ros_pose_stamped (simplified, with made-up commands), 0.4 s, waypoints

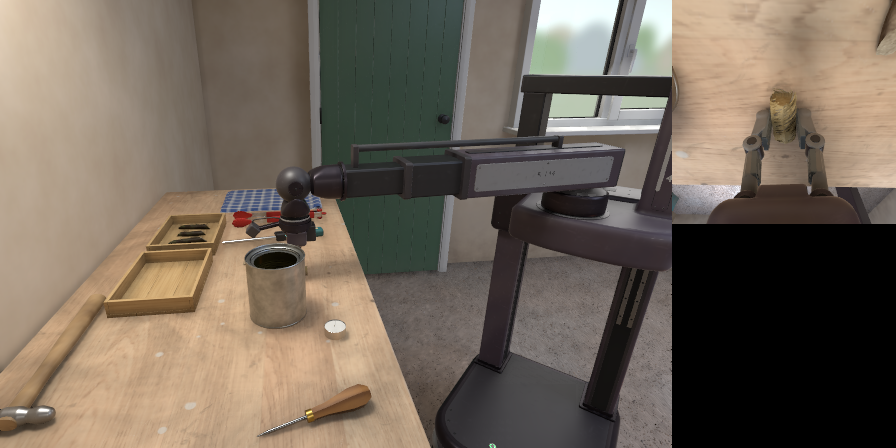R 593 -438 897, 0 1 -100, -66 -75 -1, 21. Camera 1173 129 1323, -73 -58 -37, -62 79 0
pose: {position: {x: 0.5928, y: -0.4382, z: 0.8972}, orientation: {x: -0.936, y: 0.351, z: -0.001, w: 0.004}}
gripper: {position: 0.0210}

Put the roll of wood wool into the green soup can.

pose: {position: {x: 0.5925, y: -0.4381, z: 0.9964}, orientation: {x: -0.936, y: 0.351, z: -0.001, w: 0.004}}
gripper: {position: 0.0134}
